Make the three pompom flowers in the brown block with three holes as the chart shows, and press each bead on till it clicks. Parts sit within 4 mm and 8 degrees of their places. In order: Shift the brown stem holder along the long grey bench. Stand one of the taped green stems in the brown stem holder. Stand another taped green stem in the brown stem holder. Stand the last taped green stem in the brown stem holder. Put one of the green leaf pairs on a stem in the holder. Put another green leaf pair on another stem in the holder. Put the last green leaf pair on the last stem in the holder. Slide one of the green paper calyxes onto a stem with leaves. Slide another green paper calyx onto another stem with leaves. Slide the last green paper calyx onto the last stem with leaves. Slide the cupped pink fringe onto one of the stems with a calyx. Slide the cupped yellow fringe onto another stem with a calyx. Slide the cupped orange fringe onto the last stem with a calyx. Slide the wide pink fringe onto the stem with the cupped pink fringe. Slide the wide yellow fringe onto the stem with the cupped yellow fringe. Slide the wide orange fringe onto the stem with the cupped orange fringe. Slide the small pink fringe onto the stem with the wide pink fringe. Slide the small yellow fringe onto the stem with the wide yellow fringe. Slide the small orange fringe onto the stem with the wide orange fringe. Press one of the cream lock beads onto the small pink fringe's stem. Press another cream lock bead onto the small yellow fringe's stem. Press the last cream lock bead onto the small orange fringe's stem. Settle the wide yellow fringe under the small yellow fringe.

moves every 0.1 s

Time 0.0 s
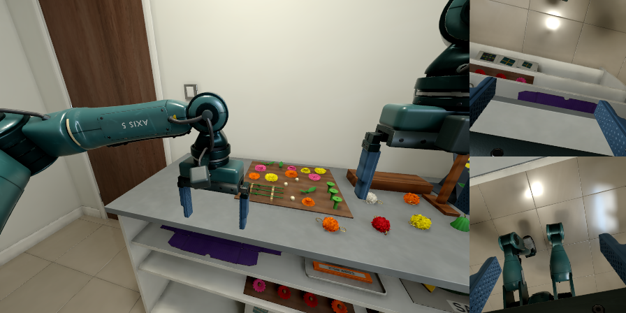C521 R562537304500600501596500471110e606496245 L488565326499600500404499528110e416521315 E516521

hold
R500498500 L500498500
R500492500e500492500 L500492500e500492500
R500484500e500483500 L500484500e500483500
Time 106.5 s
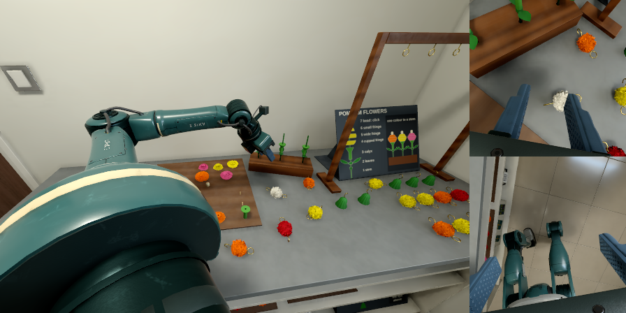C532 R595533250501600500557500418110e594492176 L527586381549581532553501415039e428540343 E555532

L476529457499516500500e480449476
L476529458499516500500
L476528458500516500500
L476528459500516500500
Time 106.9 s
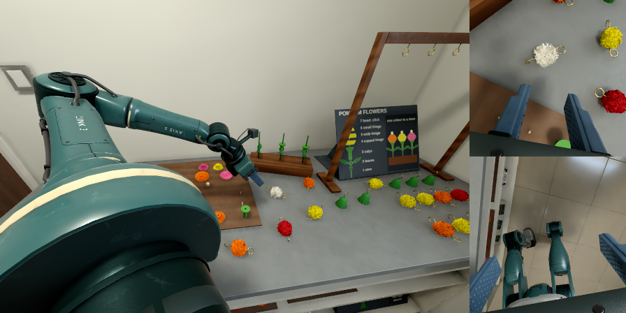C532 R595533250501600500557500418110e594492176 L517598364554582519532501405039e422522334 E555532

L477526460500515500500
L482521468500512500500
L489514479500508500500
L495508489
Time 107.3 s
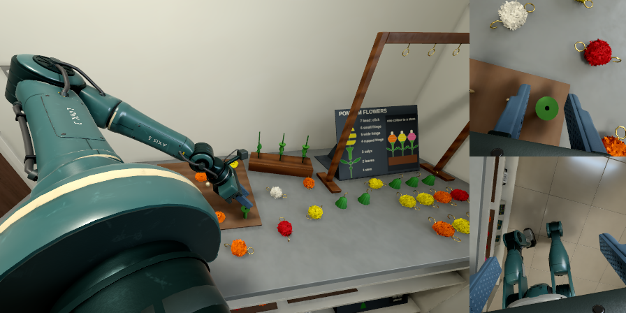C532 R595533250501600500557500418110e594492176 L510606351557581510515501401039e420517331 E555532

L498503496
hold
hold
L501508501499501501500
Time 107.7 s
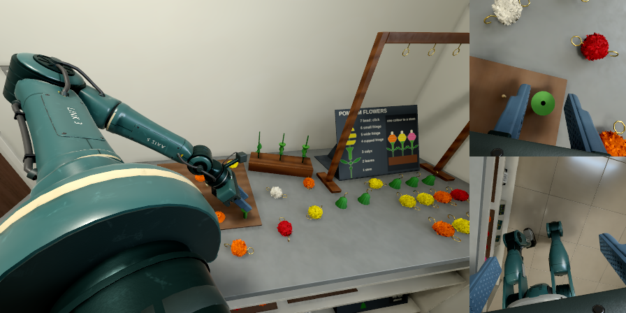C532 R595533250501600500557500418110e594492176 L509607349557582509515501401039e420516330 E555532

L501516502
L501519501499501500500
L500517501
L500510500
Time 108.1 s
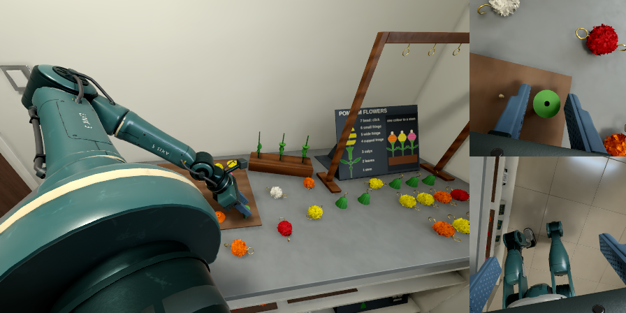C532 R595533250501600500557500418110e594492176 L509614350557582507513500401039e422521334 E555532

hold
L500500500
L500500500500500500496
hold
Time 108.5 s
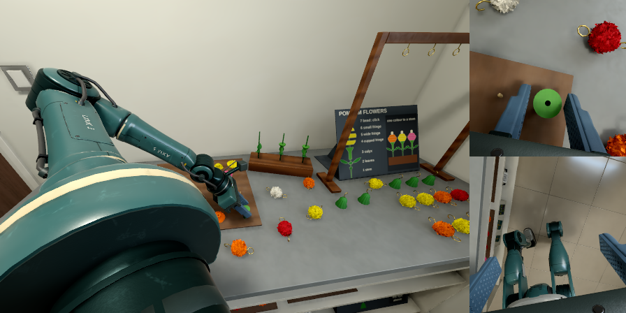C532 R595533250501600500557500418110e594492176 L509615350557582507513499401035e422522335 E555532

L500500500500500500496
hold
L500500500500500500496
hold
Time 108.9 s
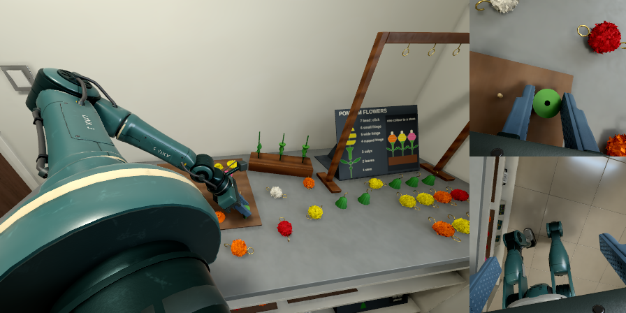C532 R595533250501600500557500418110e594492176 L509615350557582507513499401030e422522335 E555532

L500500500500500500496
hold
L500500500500500500496
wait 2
L500492500
L500483500
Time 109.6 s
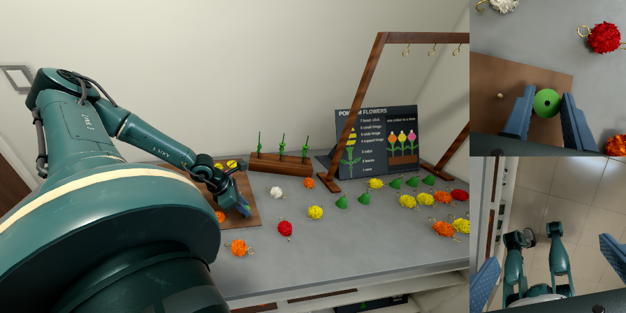C532 R595533250501600500557500418110e594492176 L509614350557582507513499401029e422521334 E555532

L500473500
L501467503500499500500
L503463515500495500500
L505463528500491500505
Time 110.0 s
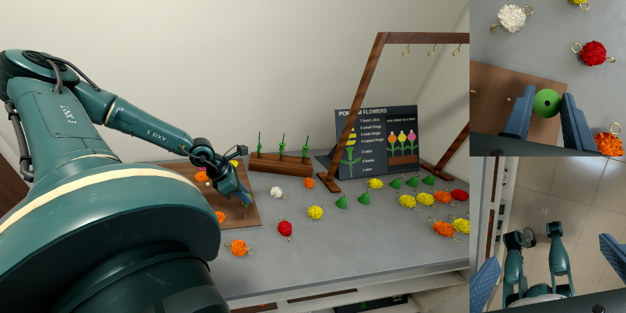C532 R595533250501600500557500418110e594492176 L510601352557582509516500401029e419515328 E555532

L506465538500488500500
L507468542500486500505
L507469544499485500500
L507470545500485500500
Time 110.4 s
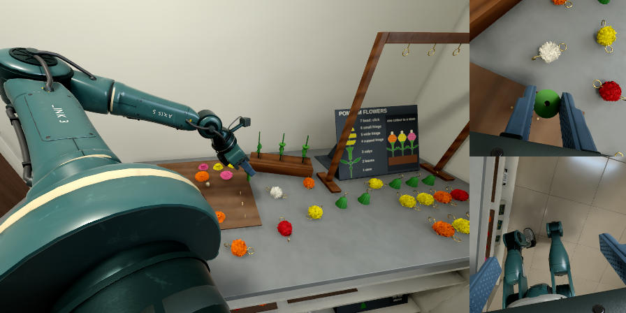C532 R595533250501600500557500418110e594492176 L512587369554582519535499406027e420514329 E555532

L507470545500485500500
L507470545500485500500
L507471545500485500500
L506474546501484500500
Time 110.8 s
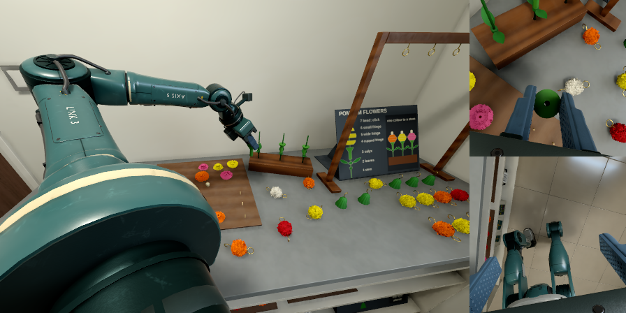C532 R595533250501600500557500418110e594492176 L516574388548582530554499416027e425517335 E555532

L506481548501483500500
L506487551500483500500
L506493552500483500500
L507497550501483500500
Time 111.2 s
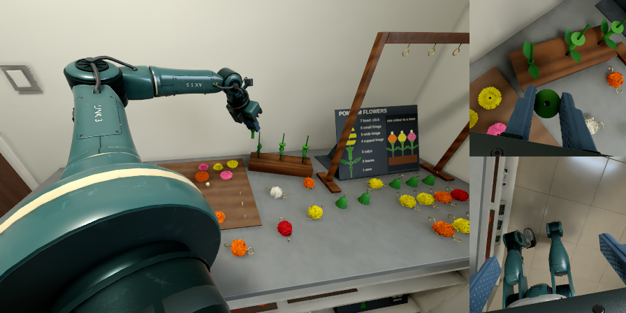C532 R595533250501600500557500418110e594492176 L518568409539583541573499432027e436517342 E555532

L507498539501487500500
L506499527501491499500
L503499514501495499500
L501499505
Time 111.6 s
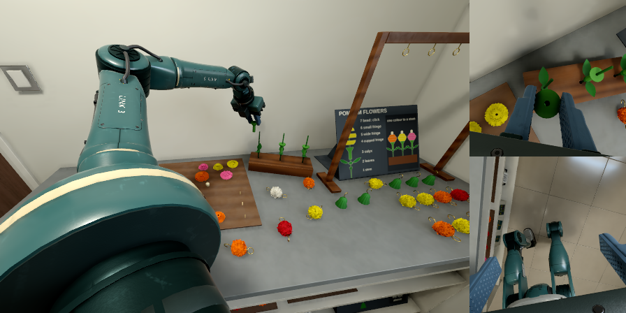C532 R595533250501600500557500418110e594492176 L520568421533582546582499443027e447513345 E555532

hold
L500500500
hold
L504501504501500501500
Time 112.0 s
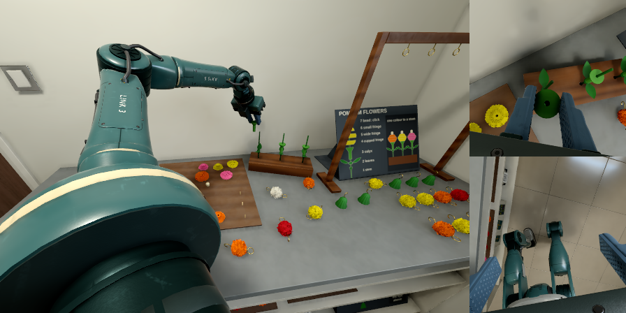C532 R595533250501600500557500418110e594492176 L520568421533582547583499444027e447513345 E555532

L509500509
L513500514
L515501516
L512504512501499500500
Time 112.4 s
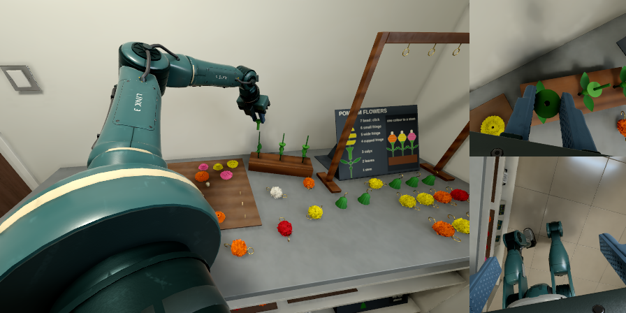C532 R595533250501600500557500418110e594492176 L526568427532582547583500444027e455512348 E555532

L507507506
L503509502
L501511501
L500518500
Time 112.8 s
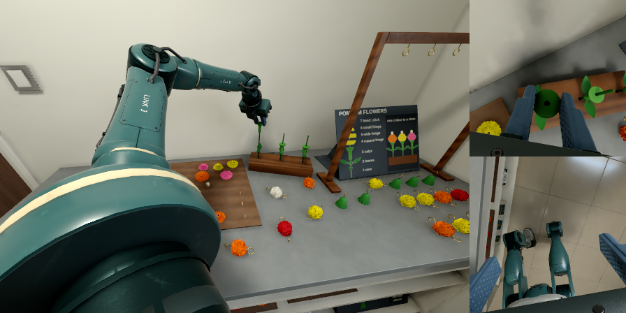C532 R595533250501600500557500418110e594492176 L527572428532582548583501444027e458513349 E555532

L500527500
L501539500
L501546501
L501541501
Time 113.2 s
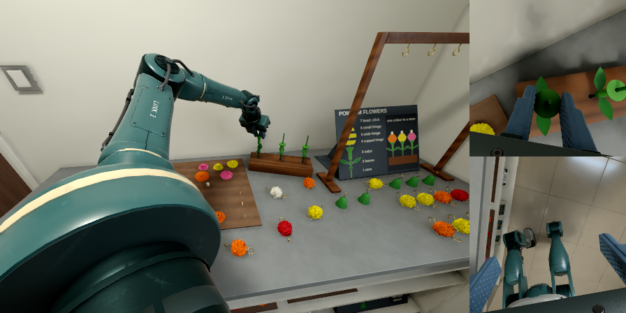C532 R595533250501600500557500418110e594492176 L528589428532582548583501444027e460517351 E555532

L501530500
L500515500
hold
hold
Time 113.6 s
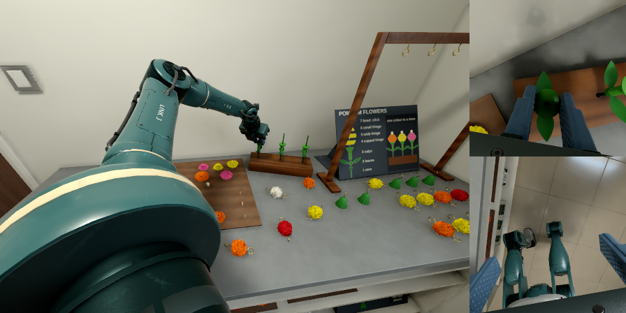C532 R595533250501600500557500418110e594492176 L528594428532582548583501444027e462520352 E555532

hold
L500500500499500500512
hold
L500500500500500500500
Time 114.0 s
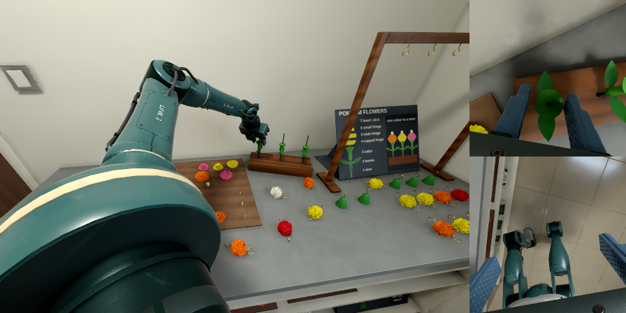C532 R595533250501600500557500418110e594492176 L528595428532582547583500444039e462520352 E555532

hold
L500498499
L497492495
L494484490
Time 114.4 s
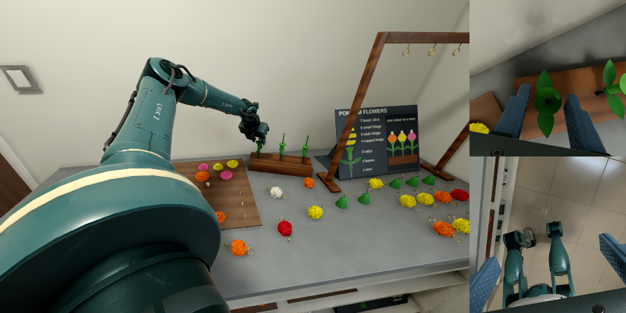C532 R595533250501600500557500418110e594492176 L527592427532582548583500444039e461519351 E555532

L489472483
L484463477500502500508
L478465476500505500500
L473473477500508500500e450508485
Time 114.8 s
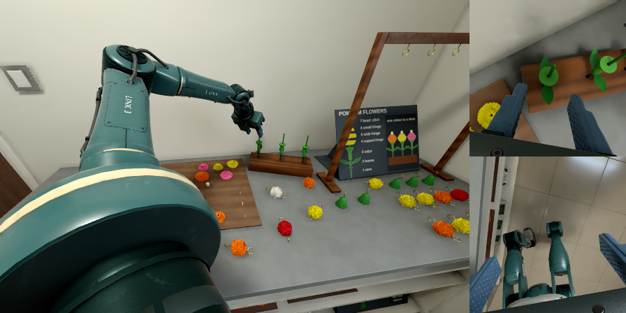C532 R595533250500600500557500418110e594492176 L519578418534581547580501441047e448513346 E555532

L469484479500512501509e451517486
L468496481499516501500e459515485
L469510484499517501505e467511484
L470526485500516500500e473511486
